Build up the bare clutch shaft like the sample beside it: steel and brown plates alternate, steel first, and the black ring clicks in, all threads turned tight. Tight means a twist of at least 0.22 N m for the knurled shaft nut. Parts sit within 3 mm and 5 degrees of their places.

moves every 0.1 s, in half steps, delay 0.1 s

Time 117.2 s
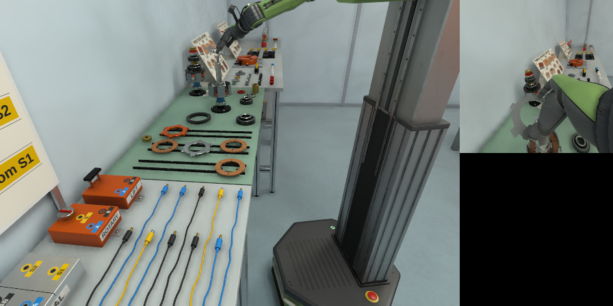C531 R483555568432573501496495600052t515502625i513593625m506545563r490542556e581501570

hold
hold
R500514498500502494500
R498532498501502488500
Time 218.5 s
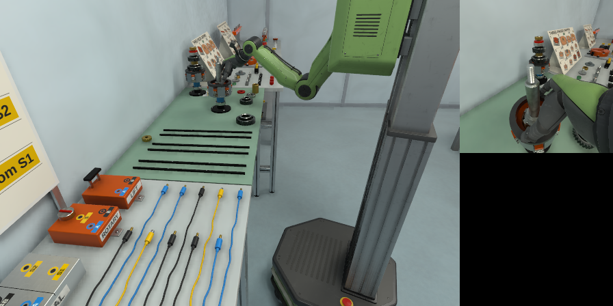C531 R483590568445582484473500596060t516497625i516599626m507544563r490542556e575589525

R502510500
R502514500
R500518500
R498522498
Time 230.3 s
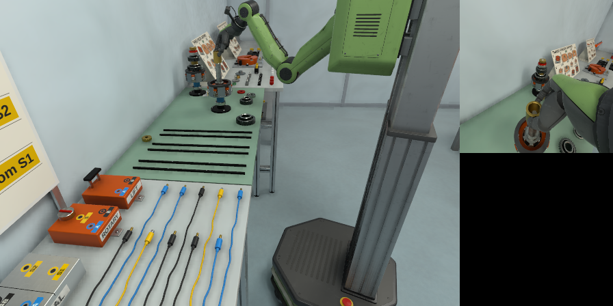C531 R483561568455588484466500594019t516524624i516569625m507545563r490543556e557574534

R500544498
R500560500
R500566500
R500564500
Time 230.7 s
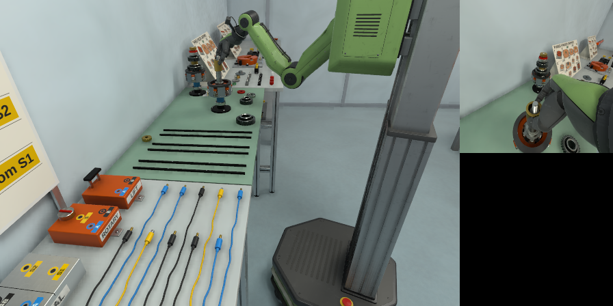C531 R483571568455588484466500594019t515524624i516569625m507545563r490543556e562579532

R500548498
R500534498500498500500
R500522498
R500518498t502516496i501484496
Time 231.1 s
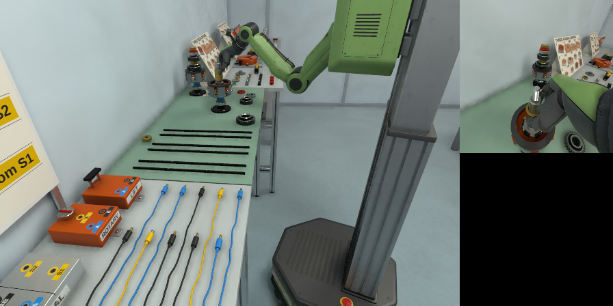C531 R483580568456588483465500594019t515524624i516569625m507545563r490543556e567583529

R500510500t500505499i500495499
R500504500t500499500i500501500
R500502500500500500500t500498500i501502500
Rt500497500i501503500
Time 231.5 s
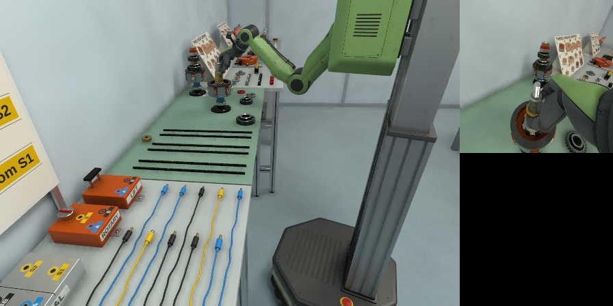C531 R483582568456588483465500594020t515523624i515571625m507545563r490543556e568584528

Rt500496500i500504500
Rt500493500i500506500m500499505r500498504
Rt500495500m500500506r500499505
Ri499503500m500500506r500499505
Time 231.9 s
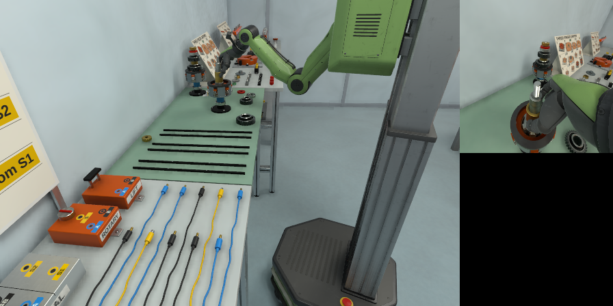C531 R483582568456588483465500594029t515517624i516576625m507544565r490542558e568584528

Rm500500506r500499506
hold
Rm500499504r500499504
hold
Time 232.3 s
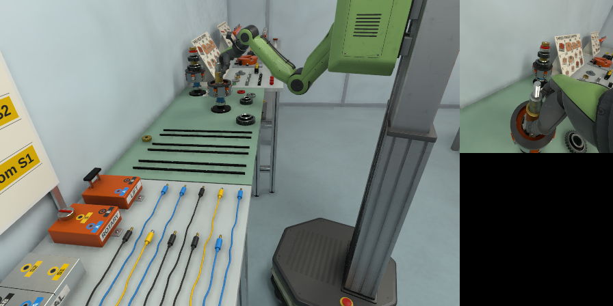C531 R483582568456588483465500594031t515515624i515578625m507544573r490541565e568584528

hold
R512478505500504500500
R527456510500508500500
R549442517502514500500
R567450516502516500500t500496500i500504500
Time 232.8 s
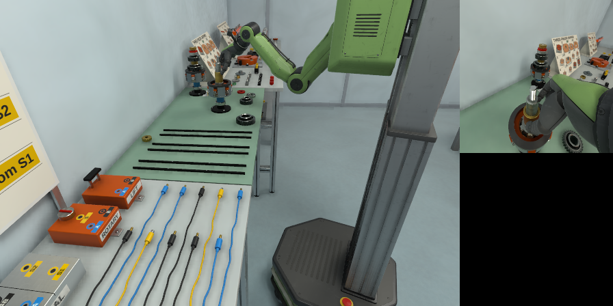C531 R485578569455588485468500595031t515515624i515578625m507544574r490540566e568583530

R582480497508510503500t500488500i500513500
R590516470514500505500t500480500i500520500
R586546445514490505500t500478500i500518500
R575560433510486503500i500514498
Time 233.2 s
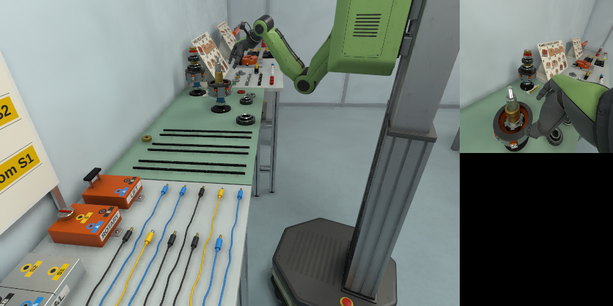C531 R498573570453588492475496597042t515508624i515586626m507544574r490540566e579587533

R561570428504482500500i501506499
R549576425500482498500
R543582425496482498500
R537584426492484495500
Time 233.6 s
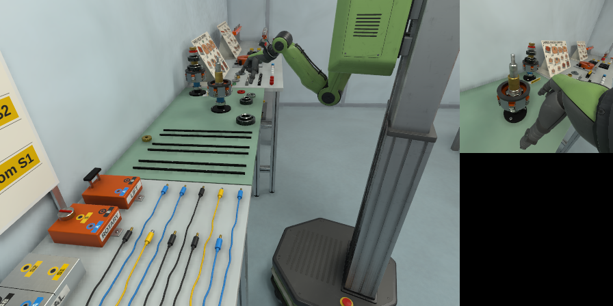C531 R514587554452588492464489593069t515490624i515602625m507544574r490540566e601596521

R529588430490486493500
R518586433488488493500
R507572446490490495500
R500552462494492496500
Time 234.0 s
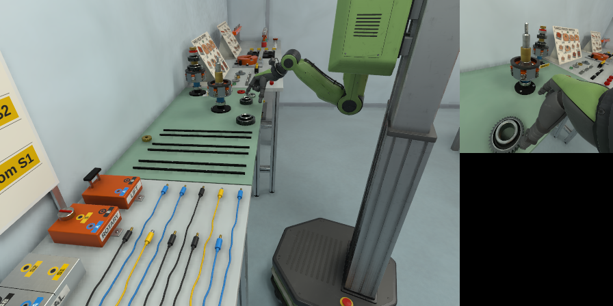C531 R521604540457588482455496589069t515490624i515603625m507544574r490540566e614600504

R497528480
R497510492498498500500
R498502498
hold
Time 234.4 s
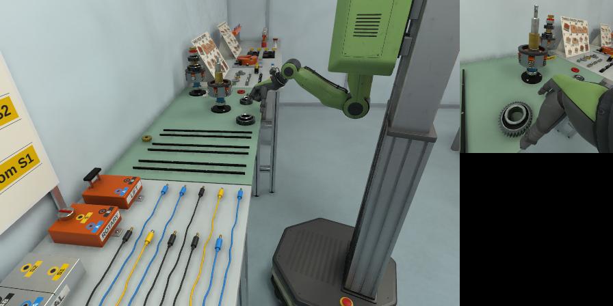C531 R521612535459589478451499587069t515490624i515603624m507544574r490540566e615600497

R498502498
R483514489500494500500
R465530478500490500500
R458540471498488500500
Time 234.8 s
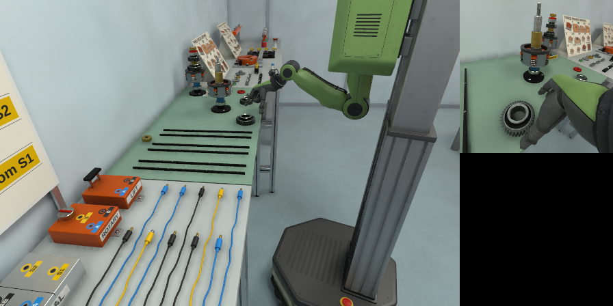C531 R519614533460588477449499586069t515490624i515604624m507544574r490540566e614600496

R462544471498490500500
R473538480500492500500
R487528489
R494514496
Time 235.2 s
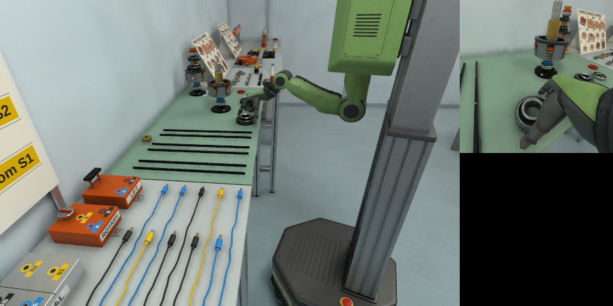C531 R512622528462588474444500583069t515490624i515604624m507544574r490540566e609600489

hold
R500502500
hold
Rt500507501i499496501
Rt500515501i499488501
Ri500488501
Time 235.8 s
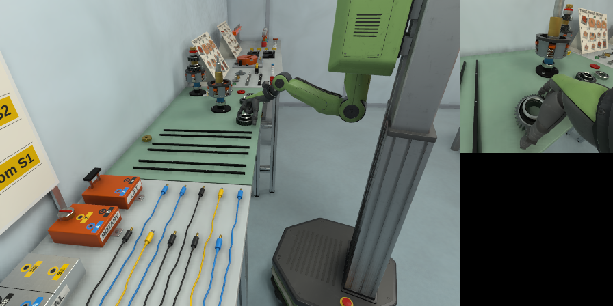C531 R511623528461588473443500582069t515490624i515603625m507544574r490540566e608600489

Rt500511500i500489500
Rt500506501i501495501
Rt500523501i501478502m500500498r500500498
Rt502540497i503462498m500500497r500500497
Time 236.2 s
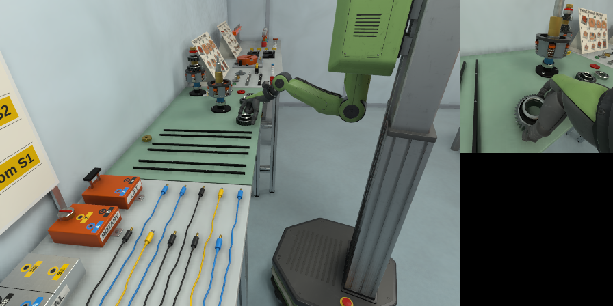C531 R511623528461588474443500582054t515500624i515594626m507544573r490540566e609600489

Rt502545494i503456495
Rt502545493i503456494m500500497r500500497
Rm500500497r500500497
Rm500500497
Rm500500497r500500497
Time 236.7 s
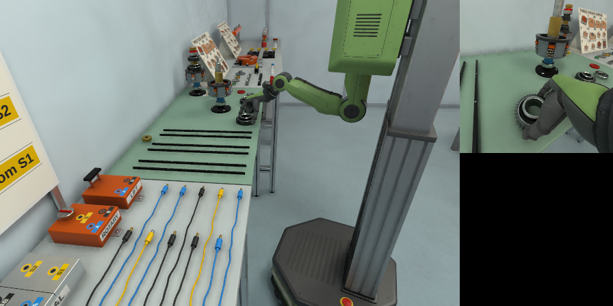C531 R512623528461588474443500582052t516502625i515593626m507544569r490541561e609600489

hold
R498496500m500500497r500501497
R498476500
R498450500
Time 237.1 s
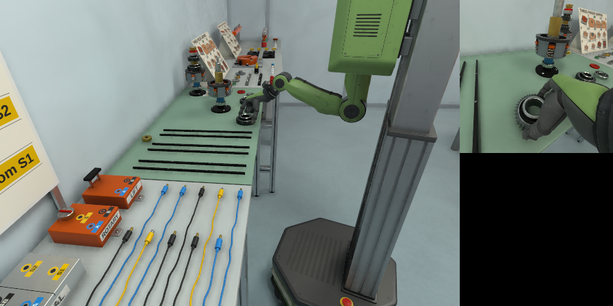C531 R512623528461588473443500582052t515502625i515593626m507544566r490541558e609600489

R498414504500500502500m500501498r500501499
R497388508500502504500
R495376514500504504500
R491378521500506504500
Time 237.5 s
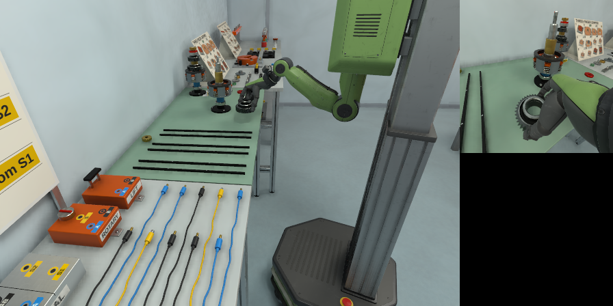C531 R511606529460588474444500583052t514502625i514593626m507545563r490542557e604600492

R484384531500508506500
R480388537500512506500
R473392544500514506500
R469396552501516508500
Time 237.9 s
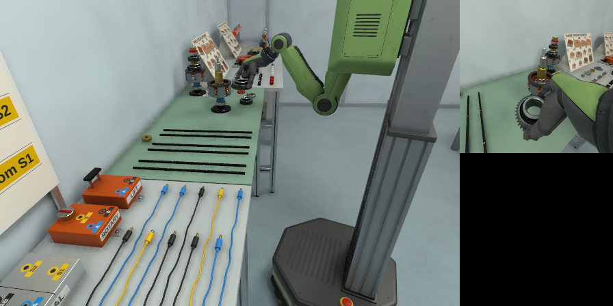C531 R508583536455586476450498587052t514502625i514593626m507545563r490542556e589598504

R464404560502518506500
R460410564500518506500
R455416569500518504500
R451424573500516502500
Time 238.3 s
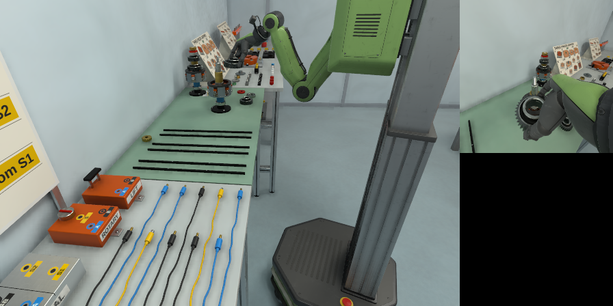C531 R499564549449584482461496592052t514502625i514593626m507545563r490542556e572589520

R443442576500512496500
R435462578501508492500
R442488562501502488500
R457504541501498488500t505544493r499501499
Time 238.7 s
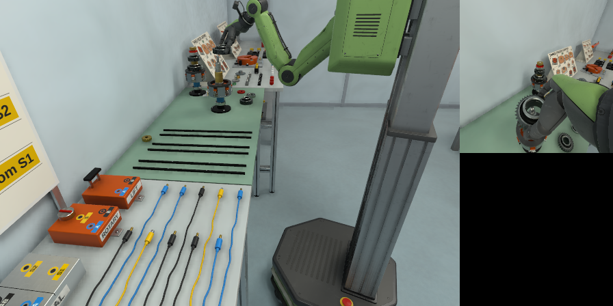C531 R487554565451586485468499595052t514502625i514593626m507545563r490542556e559576533

R479508519501496492500
hold
hold
hold
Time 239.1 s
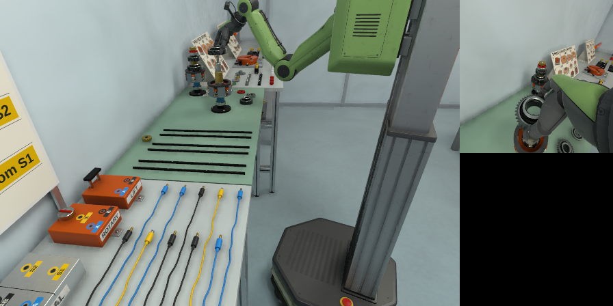C531 R483556568456589484466500594052t514502625i514593626m507545563r489543556e555572535

hold
hold
R502516498500500500500
R502540496500498498500
R504564496
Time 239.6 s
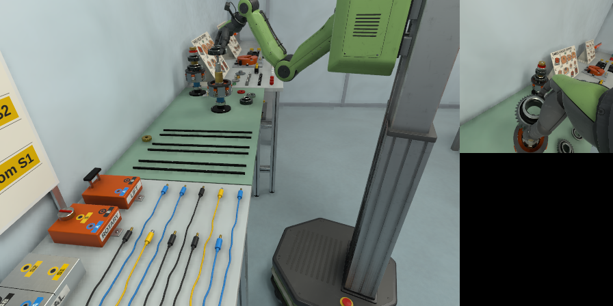C531 R483557568456588484466500594052t514502625i514593626m507545563r489543556e556573535

R502570498
R502562498
R502544498500500500500
R502530498
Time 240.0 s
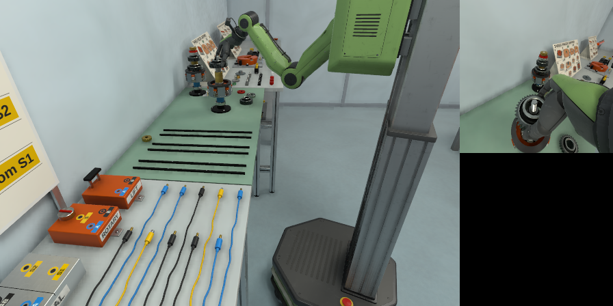C531 R483572568457589484465501594052t514502625i514593626m507545563r489543556e563580531

R502524498
R500520498
R500526498
R500540500
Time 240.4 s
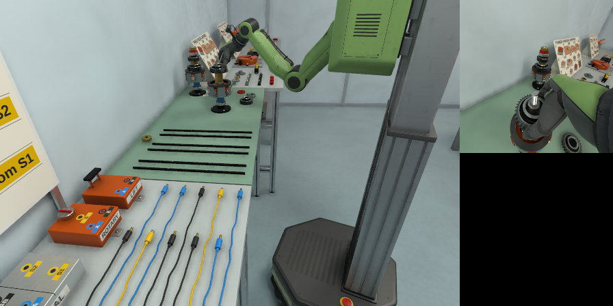C531 R483576568457589484465500594052t516502625i514593626m507545563r489543556e565582530

R500554500498498496500
R498562500
R500546502
R504518500
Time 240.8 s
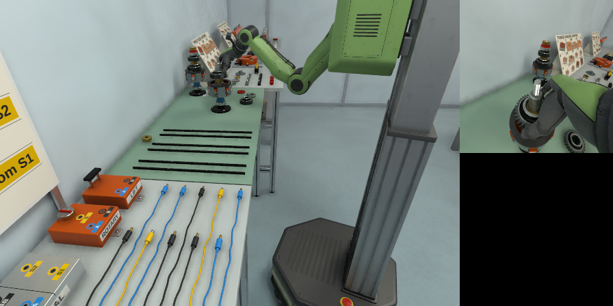C531 R483585568458589483464501593052t517502625i514593626m507545563r489543556e568585528

R506514502t503534497i503467498
R502512502t500511501i500488501
Rt499499500i499501500
Rt499498500i499502500
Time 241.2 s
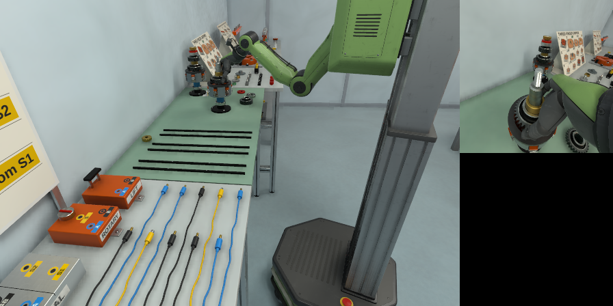C531 R483589568457589483464500593053t517501625i515593626m507545563r489543556e570586527

Rt499498500i499504500
Rt500498500i500504500
R498500498t500493499i501506499m500499505r500498504
Rm500498507r501497506
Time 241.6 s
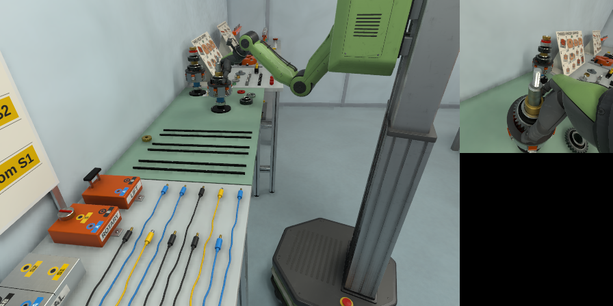C531 R484589568458589483464501593059t516497625i514598626m507545563r489543556e570586527

Rt499496500m500498508r501498507
Rm500500506r501499506
Ri500503499m500501504r500500505
Rm500500503
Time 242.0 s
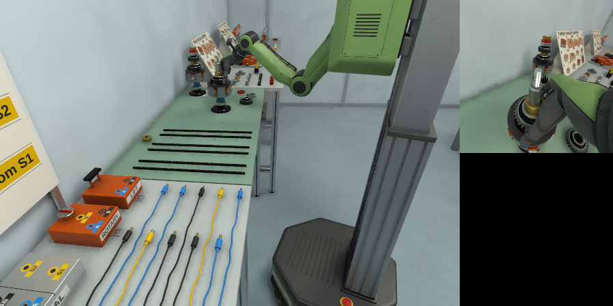C531 R483589568458589483464501593065t515491624i515600626m507543571r490541563e570586527

Rm499501503
hold
Rm499501503
R500500500
R512482505500504500500
R525460510502508500500t500504500i500498500m500500501
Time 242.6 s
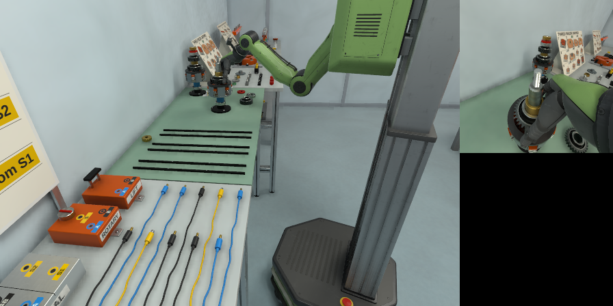C531 R484588568458589483464501593065t515492624i515600626m506543574r490541566e570586527

R547446517502514500500t500505500i500497500m501500499
R565448522502518498500t500505500i500498500
R582480533504524498500t500503500i500502499
R591516542506526498500
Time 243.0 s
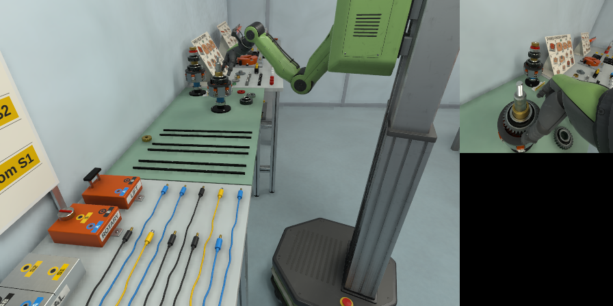C531 R492579571457589488473500596057t515497624i515594627m506544575r490541566e573585532

R597546542508526499500
R596556540508522501500t500505501m500500499
R588568536506520500500t500518501i500490501m500500497r500500498
R580578533502520502500t500499500i500504498m499500500r500499500
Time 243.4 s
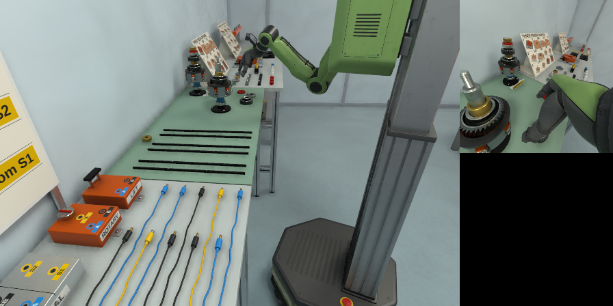C531 R511586580456590500490495599055t515499625i515593627m507544575r490541566e594588539

R566590530498518502500t500495499m500500501
R550594527494514504500r500500501
R527582520494510504500
R509562513494504502500i500505498
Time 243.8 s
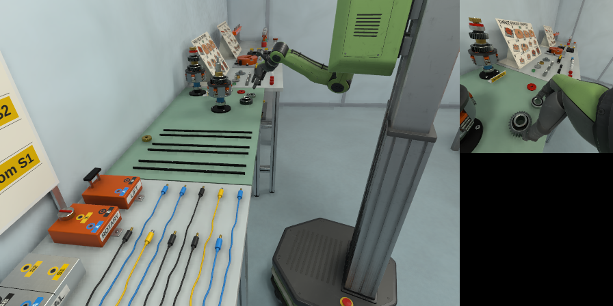C531 R524601586455589505501495600052t515501625i515591628m506544574r490540566e614588539

R500534504496502502500i500506498
Rt500517501i500492501m500500498r500500499
R500500500500500500500t502534499i501475501m500500497r500500497
Rt500498500i500508498m499500500r500500501
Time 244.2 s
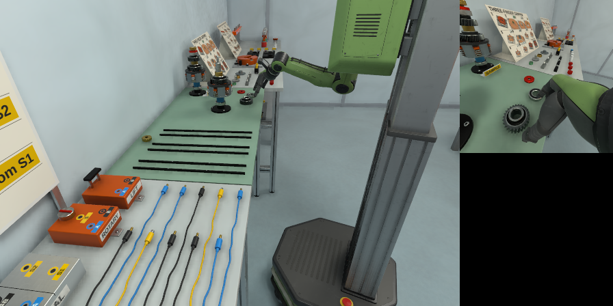C531 R526612588453588503505499600055t515499624i515593627m507544575r490540566e617589538

R496500500t500486499i499516497m500500501r500500501
R478512499500494500500t499499500i499502497m500500502
R460528497500488500500t500511499
R452540497498486500500t500506499i500494497
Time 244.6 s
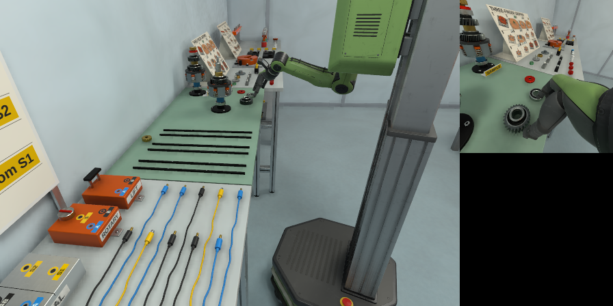C531 R526612588453588503504499600048t515504625i515590628m506544574r490540566e615589537

R454544497498486500500t500488499i500513498
R468538498t500482499i500517499
R482526499500494502500t500487500i500512500
R494514500
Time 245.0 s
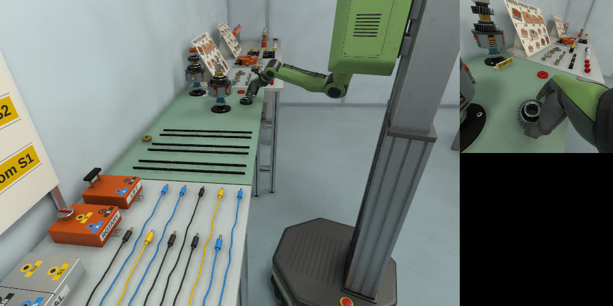C531 R517620587453588497495500600043t515508625i515587625m506544574r490540566e607592533

hold
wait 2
Rt500503500i500496500
Rt500511500i500488500
Rt500511500
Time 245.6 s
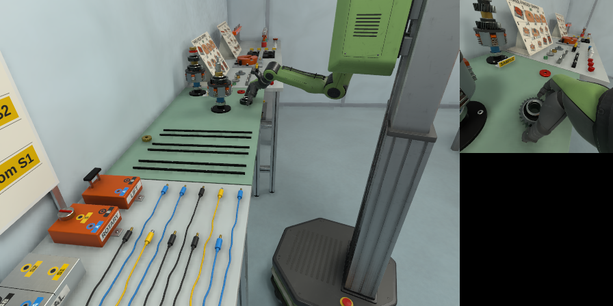C531 R515623587453588497493500600055t515499625i515594625m506544574r490540566e607592533

Rt500510500i500489500
Ri500498500
Rt500511499i501487499m500500499r500500499
Rt501526497i502473496m500500497r500500497
Rt502537493i504462491
Rm500500497r500500497
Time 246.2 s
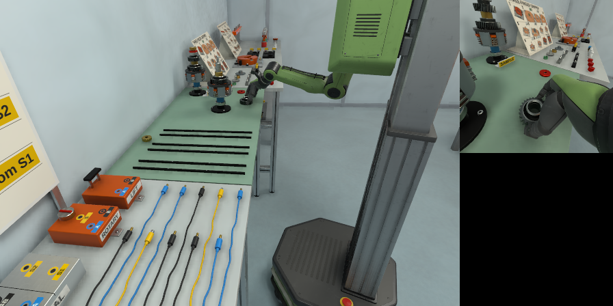C531 R515623587453588497493500600040t515508624i515584625m506544573r490540565e607592533

Rt503539491i505462490m500500497r500500497
Rm500500497
Rm500500497r500500497
Ri503461490m500500497r500501497
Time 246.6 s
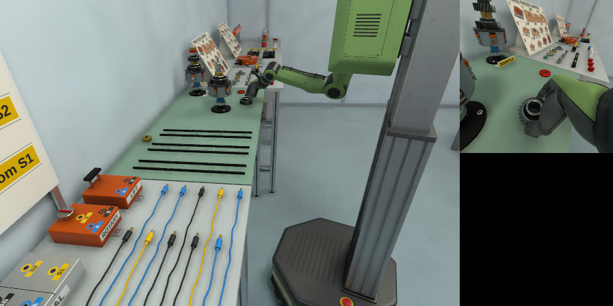C531 R515623587453588497493500600039t515509624i516583625m506544569r490540561e607592533

R500494500
R500478500500502500500m500500497r500501498
R498452498502504500500
R492420493m500500497r500501498
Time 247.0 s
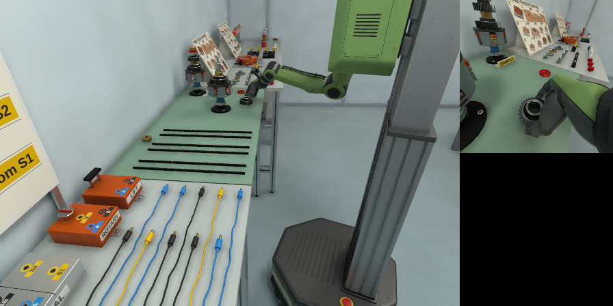C531 R515622587453588497494501600039t514510624i517583626m506544566r490541558e607592533

R487400487504504502500
R481390483504502504500t506538492m500501498r500501499
R477392478504500504500
R474394472504496506500
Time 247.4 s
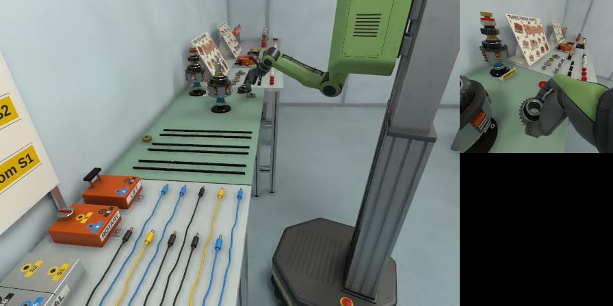C531 R514607586452588499496499600039t514510624i517583626m506544563r490542556e603590536

R472394470504494506500
R472394466504492506500
R470394466504490506500
R468396464503488508500
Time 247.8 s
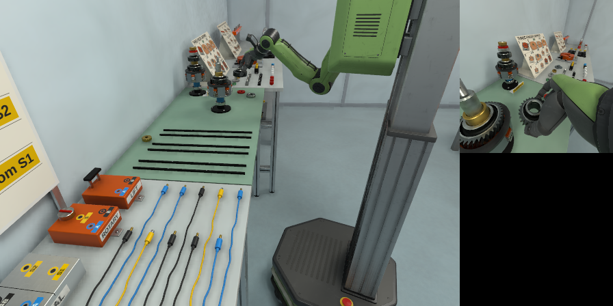C531 R508585581448586500493496600040t515509625i517583626m506545563r490543556e592588538

R466398464504486506500
R460402461504484504500
R450408463502480502500t506539491
R432434472498478494500
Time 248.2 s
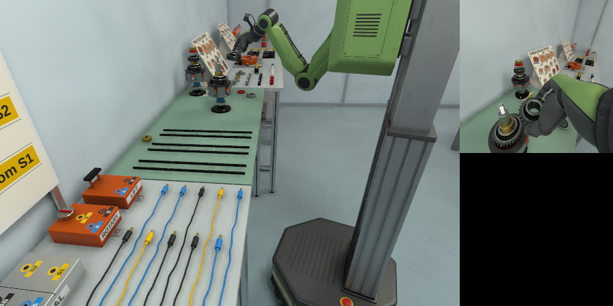C531 R502564574445583498485493599040t515509625i517583626m506545563r490543556e576583538

R419466481493478488500
R428496491491482485500
R450514497493488488500
R478514501497494492500
